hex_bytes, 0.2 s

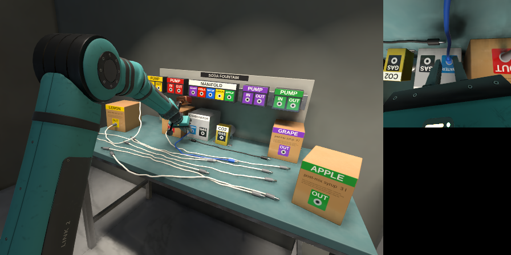R -1 354 1024, 45 66 60, -88 21 43, 26. Base. Camera 1198, 2 31 95, 100 -6 0

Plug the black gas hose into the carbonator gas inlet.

8807C57276FA7A2716C2C800800800
